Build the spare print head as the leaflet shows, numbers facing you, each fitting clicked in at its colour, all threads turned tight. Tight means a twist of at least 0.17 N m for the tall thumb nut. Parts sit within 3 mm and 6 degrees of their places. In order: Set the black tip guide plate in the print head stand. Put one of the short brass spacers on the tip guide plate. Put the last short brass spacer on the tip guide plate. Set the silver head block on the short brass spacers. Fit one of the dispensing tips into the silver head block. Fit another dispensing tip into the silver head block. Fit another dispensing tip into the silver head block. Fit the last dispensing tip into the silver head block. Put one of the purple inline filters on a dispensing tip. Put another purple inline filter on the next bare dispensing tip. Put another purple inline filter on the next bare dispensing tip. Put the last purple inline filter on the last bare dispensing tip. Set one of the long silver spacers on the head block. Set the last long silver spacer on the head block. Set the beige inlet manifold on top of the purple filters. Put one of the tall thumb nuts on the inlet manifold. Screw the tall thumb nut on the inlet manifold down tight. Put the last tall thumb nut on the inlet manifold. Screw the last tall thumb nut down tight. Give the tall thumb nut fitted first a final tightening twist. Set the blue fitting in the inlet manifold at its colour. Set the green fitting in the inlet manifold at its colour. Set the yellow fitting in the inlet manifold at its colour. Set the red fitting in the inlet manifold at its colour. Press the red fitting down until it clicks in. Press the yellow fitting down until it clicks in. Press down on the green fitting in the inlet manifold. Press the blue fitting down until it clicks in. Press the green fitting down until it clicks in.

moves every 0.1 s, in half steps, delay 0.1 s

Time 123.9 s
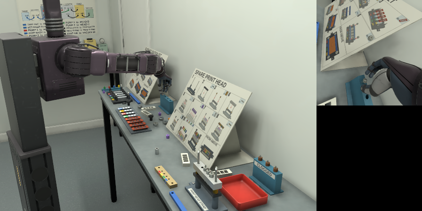C519 R501615649500600500550500586026t513520604i520558605m505559605r492534555l482533550e485559562

hold
hold
hold
Rt500505500i500496500m500495500
hold
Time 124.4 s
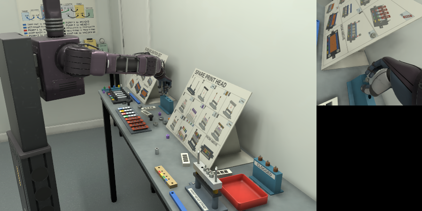C519 R501617649500600500550500586026t513520604i520558605m505559605r492534555l482533550e484561562

Ri500496500m500495500
Rt500504500i500496500m500495500
Rt500504500i500496500m500495500
Rt500504500i500496500m500495500
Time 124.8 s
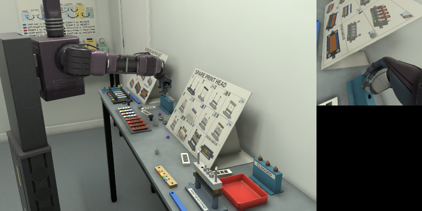C519 R501617649500600500550500586014t513526604i520553605m505552605r492534555l482533550e484561562

Rt500504500i500496500m500495500
Rt500504500i500496500m500495500
Rt499499500i500495500m500500499
Rm500501499
